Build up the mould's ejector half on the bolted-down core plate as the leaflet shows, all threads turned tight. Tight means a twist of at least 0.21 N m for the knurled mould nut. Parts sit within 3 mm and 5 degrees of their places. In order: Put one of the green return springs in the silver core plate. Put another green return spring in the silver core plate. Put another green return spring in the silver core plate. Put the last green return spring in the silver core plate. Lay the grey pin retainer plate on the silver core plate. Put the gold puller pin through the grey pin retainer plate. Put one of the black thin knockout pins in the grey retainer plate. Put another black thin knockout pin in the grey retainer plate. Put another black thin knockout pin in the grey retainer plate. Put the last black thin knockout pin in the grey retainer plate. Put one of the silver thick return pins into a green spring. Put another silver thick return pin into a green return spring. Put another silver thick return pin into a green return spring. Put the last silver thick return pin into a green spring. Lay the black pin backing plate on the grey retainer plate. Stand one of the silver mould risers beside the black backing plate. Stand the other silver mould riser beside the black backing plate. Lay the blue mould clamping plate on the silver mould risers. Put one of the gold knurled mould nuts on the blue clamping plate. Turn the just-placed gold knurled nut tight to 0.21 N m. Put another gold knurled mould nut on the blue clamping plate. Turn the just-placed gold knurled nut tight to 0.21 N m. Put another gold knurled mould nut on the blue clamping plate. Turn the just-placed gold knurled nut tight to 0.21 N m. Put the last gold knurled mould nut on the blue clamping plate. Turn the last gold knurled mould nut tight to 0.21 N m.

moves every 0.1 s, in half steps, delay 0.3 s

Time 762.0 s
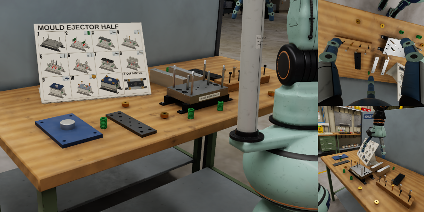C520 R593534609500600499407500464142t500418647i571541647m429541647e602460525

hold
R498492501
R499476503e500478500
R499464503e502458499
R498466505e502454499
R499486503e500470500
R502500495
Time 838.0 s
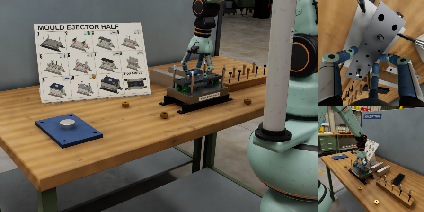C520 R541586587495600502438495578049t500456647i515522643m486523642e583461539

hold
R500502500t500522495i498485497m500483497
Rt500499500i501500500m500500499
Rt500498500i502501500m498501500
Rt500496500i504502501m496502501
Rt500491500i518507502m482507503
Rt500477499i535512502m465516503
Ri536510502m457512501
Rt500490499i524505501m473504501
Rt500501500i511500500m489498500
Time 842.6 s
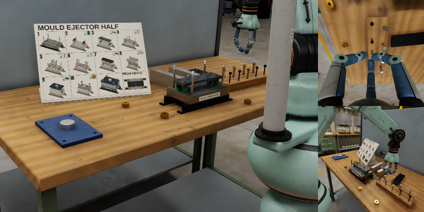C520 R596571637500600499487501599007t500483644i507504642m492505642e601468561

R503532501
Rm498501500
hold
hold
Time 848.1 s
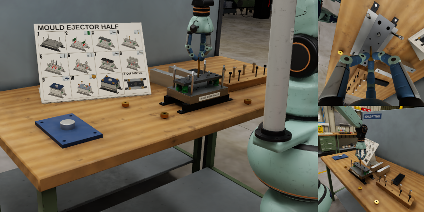C520 R542568585503600499438503578008t500488646i510506646m489506645e588457532

hold
hold
hold
R503512501499500503500
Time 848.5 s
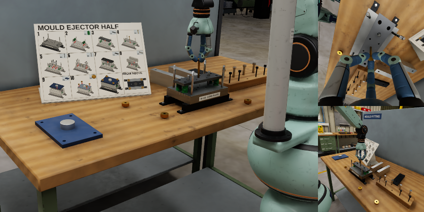C520 R542569585503600499438503578008t500488646i510506646m489506645e587457532

R504526502498500505500
R503534501500500504500
R502534499
R500528500
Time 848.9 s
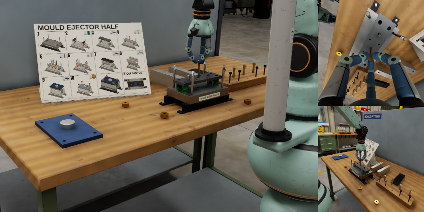C520 R542571585501600498438502578008t500488646i510506646m489506645e587457533

R500522500
R500524500
R500528500
R498526501
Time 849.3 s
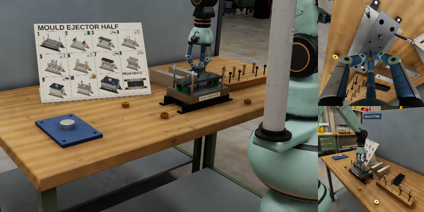C520 R542578585500600498438501578008t500488646i510506646m489506645e585459536

R498518501
hold
R500502500
hold
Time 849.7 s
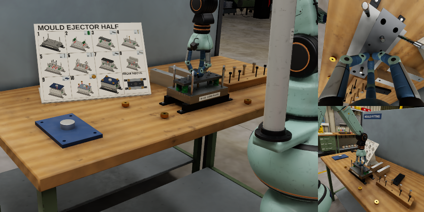C520 R542583585500600498438501578008t500488646i510506646m489506645e583460538

hold
Rt500505498i493496496m506496497
Rt500501500i499500500m501500500
Rt500498500i502501500m498501500
Rt500496500i504502500m497502500
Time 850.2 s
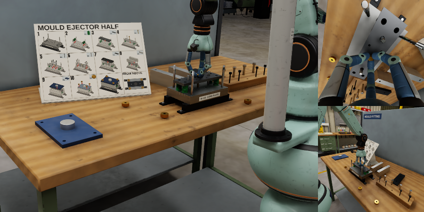C520 R542584585500600498438501578008t500488646i510506646m489506645e582461539

hold
hold
Rt500498500i503502500m499501500
Rm499501500
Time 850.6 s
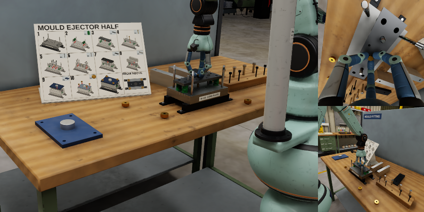C520 R542584585500600499438501578014t500484646i513507646m486508646e582461539

R500486500t500498500
R500460500m499501501
R509448508500504500500m499501501
R524452526500512500500
R536468539500516500500
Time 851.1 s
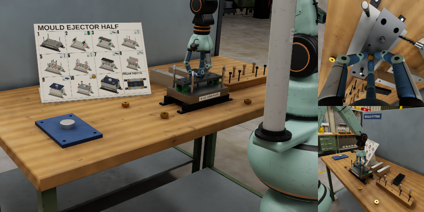C520 R542583585500600498438501578020t500482646i516509646m485509646e583460538

R544482549499516498500
R550494552499516498500
R557498560502518499500
R563502567502520499500
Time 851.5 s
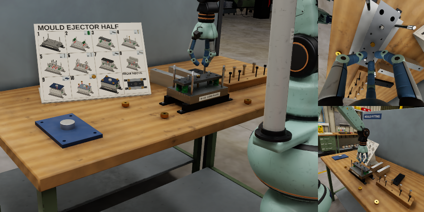C520 R547573590499600499444501583021t500481646i516509646m484510647e588458535

R572502579501524497500
R571504577501524497500
R564508569502522499500
R558516561502520499500
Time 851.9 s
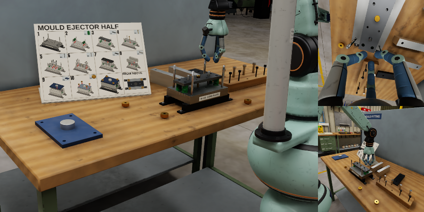C520 R559572603500600498456501590021t500481646i516509646m484510647e590459541

R552526556502518496500
R542540545502516496500
R524552526502512499500
R510544510502508499500
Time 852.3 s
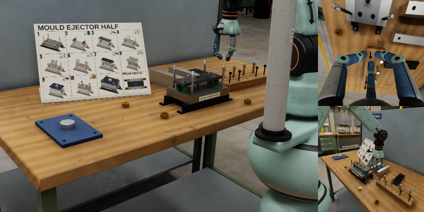C520 R573574619500600498471502596021t500481646i516509646m484510647e593463551

R502522503502504499500
R500504500
hold
hold
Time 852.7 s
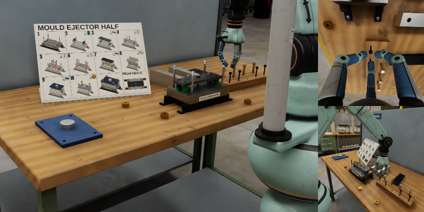C520 R579583625501600499481501598021t500481646i516509646m484510647e594468559

hold
R502514499
R503528498
R502532499
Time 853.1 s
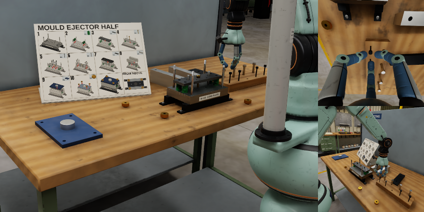C520 R579584625501600499481501598021t500481646i516509646m484510647e593468559

R500528500
R500516500
R500506500
hold
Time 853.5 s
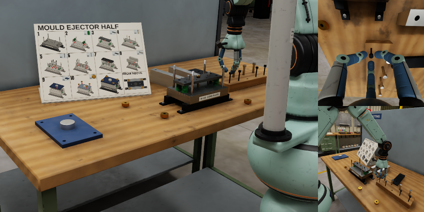C520 R580589625501600499481501598021t500481646i516509646m484510647e593470561

hold
Rt500504501i496498501m505497500
R500500500498500501500
Rt500505500i496498500
Rt500502499m502499499
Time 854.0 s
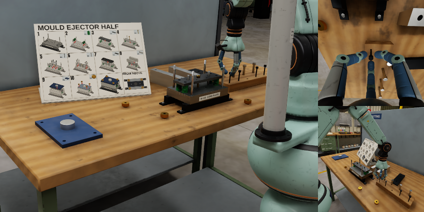C520 R580591625501600499481501598021t500481646i516509646m484510647e593471562

Rt500507496i491495495m509495495
Rt500501500i499499500m501499500
Rt500507497i491495495m509495495
Rt500514493i482490489m518490489
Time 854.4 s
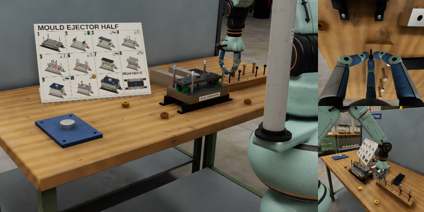C520 R580591625501600499481502598011t500486646i512507647m489507646e593471563

R500496500t500520488i475486481m524486481
R500474500t500518490i478487484m522487484
R499452498t500516491i480487486m520488486
R494440494500496500500i481488486m519489486
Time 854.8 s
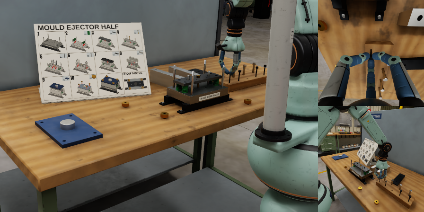C520 R580591625501600499481502598006t500488645i510506646m491505645e593471563

R486440487500492500500i481488487m519490487
R474448478500490500500t500515491i482488487
R464458470500488500500
R460466465499486498500m518490488
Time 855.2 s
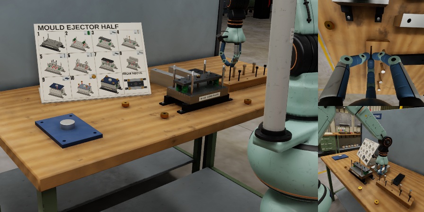C520 R579580624501600499479501598006t500488645i509506645m491505645e594467558

R455470461499486498500
R448470453498484501500i481488487m519489487
R440466447498482501500
R437466446500482500500
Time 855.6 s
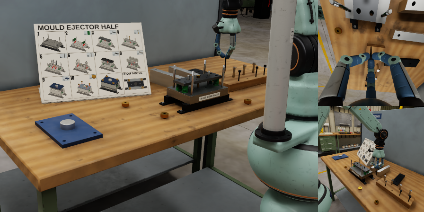C520 R571571617502600499470501595006t500489645i510506645m491505645e593463549

R440470447499482498500
R448474453497486499500
R455480461498488501500
R459492464498488501500
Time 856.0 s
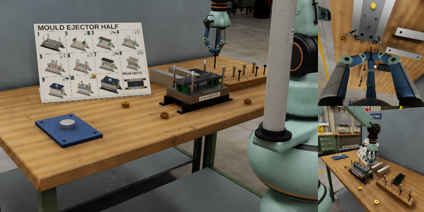C520 R558564606502600500457501590006t500488645i510506645m491505645e591459540

R461502464498488501500
R471520473498492501500
R485536486500496500500
R494528494
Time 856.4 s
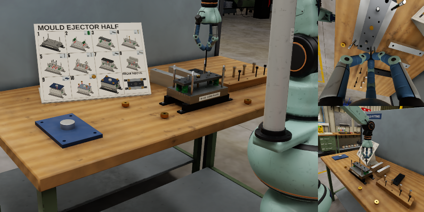C520 R549561597503600499449502586006t500488645i510506645m491505645e590457535

hold
hold
hold
hold
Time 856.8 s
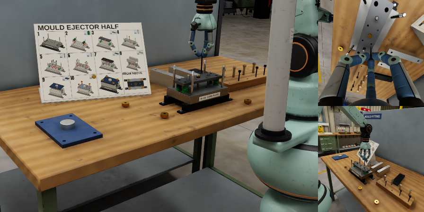C520 R546566594503600499446502584006t500488645i510506645m491505645e588458535

R496504493
R493508488
R493508492
R496504498
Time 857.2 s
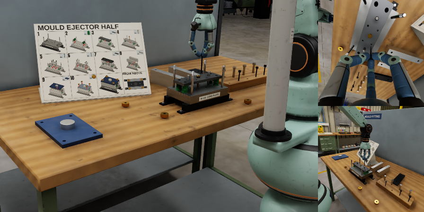C520 R546566594503600499446502584006t500488645i510506645m491505645e588458535

R500504500
R501506502
R500506500
R500506500
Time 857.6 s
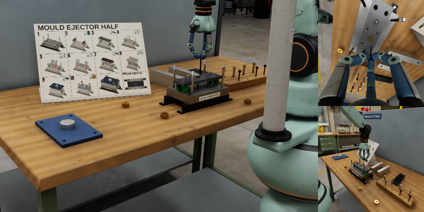C520 R544568592503600499446502584006t500488645i510506645m491505645e587458535

Rt500516491i482487487
hold
hold
R503512501498500504500
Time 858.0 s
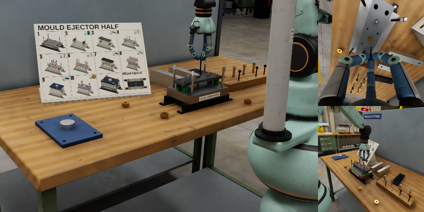C520 R545569592503600499446502584006t500489645i510506645m491505645e587458536

R504526502496500505500
R502534503498500504500
R501536502
R500528500
R500520500
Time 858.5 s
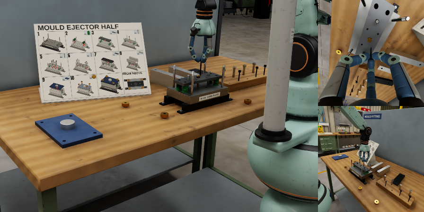C520 R545572592501600497446503584006t500489645i510505645m491505645e586459537

R500524500
R500528500
R499524498
R497518499
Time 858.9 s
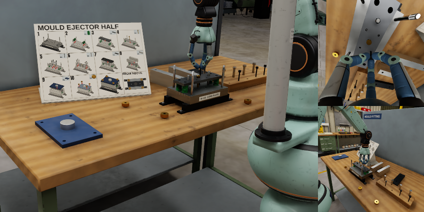C520 R545578593500600497446502584006t500489645i510505645m491505645e584461540

R500510500
hold
hold
hold
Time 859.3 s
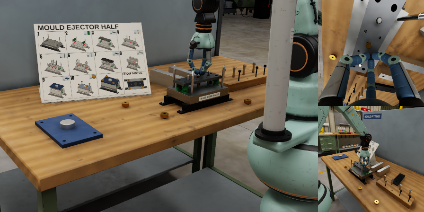C520 R545583593500600497446503584006t500489645i510505645m491505645e582462543

Rt500508496i490494494m510494494
Rt500501500i499500500m501500500
Rt500498500i502501500m498501500
Rt500496500i504502500m497502500
Rm497502499
hold
